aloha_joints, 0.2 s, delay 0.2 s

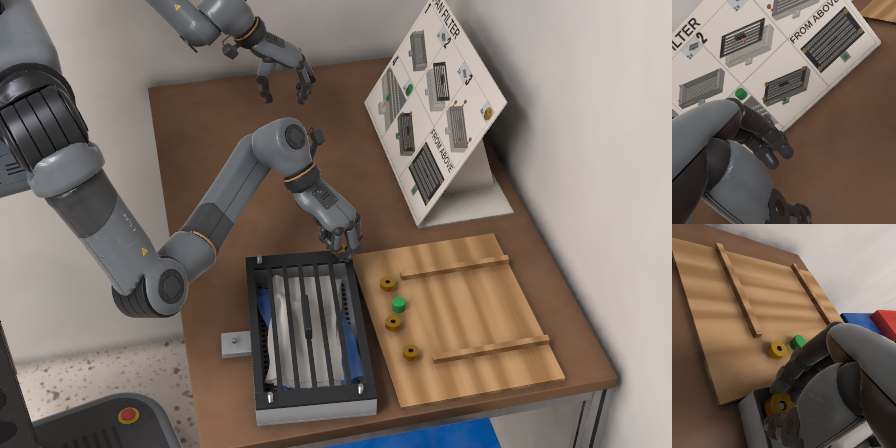R joints 13 22 -35 102 -11 -105 98, 521 -220 65, 1 1 -100, 44 -90 0, 17, tips 16 29 123, 25 62 125, 6 63 124, -13 40 61. L joints 66 68 -88 118 40 -47 67, 573 131 154, -1 2 -100, -95 32 2, 46, tips 17 -16 124, 26 -78 125, 6 -78 125, -15 -78 121. Torso joints 759. Base. Camera -53 -1448 1307, 32 68 -66, 90 -43 -1
[1.158, 1.194, -1.534, 2.054, 0.690, -0.819, 1.176, 0.48, 0.017, -0.016, 0.124, 0.026, -0.078, 0.125, 0.006, -0.078, 0.125, -0.015, -0.078, 0.121, 0.228, 0.382, -0.616, 1.774, -0.198, -1.831, 1.709, 0.17, 0.016, 0.029, 0.123, 0.025, 0.062, 0.125, 0.006, 0.063, 0.124, -0.013, 0.040, 0.061, 0.759, 0.000, 0.000, 0.000]

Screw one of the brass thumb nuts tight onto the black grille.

[1.158, 1.195, -1.534, 2.057, 0.689, -0.820, 1.177, 0.48, 0.017, -0.015, 0.124, 0.026, -0.078, 0.125, 0.006, -0.079, 0.124, -0.015, -0.079, 0.121, 0.278, 0.271, -0.561, 1.659, -0.239, -1.966, 1.866, 0.02, 0.021, 0.062, 0.109, 0.023, 0.044, 0.118, 0.006, 0.047, 0.116, -0.013, 0.041, 0.058, 0.759, 0.000, 0.000, 0.000]
